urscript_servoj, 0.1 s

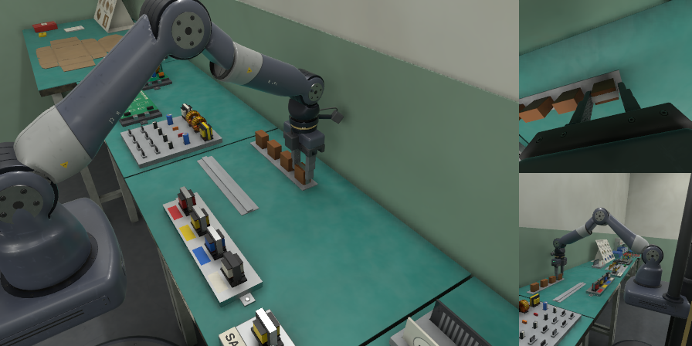R joints -5 64 55 0 62 5, 653 50 40, 0 0 -100, 0 -100 0, 47. Torso joints 508. Base. Camera 170 -627 618, 38 72 -58, 87 -49 -5
servoj([-0.0851, 1.1137, 0.9551, -0.0029, 1.0736, 0.0827])
rq_move(146)
set_torso([0.508])
set_base([0.000, 0.000, 0.0000])

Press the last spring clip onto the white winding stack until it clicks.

servoj([-0.0851, 1.1141, 0.9526, -0.0037, 1.0769, 0.0830])
rq_move(175)
set_base([0.000, 0.000, -0.0001])
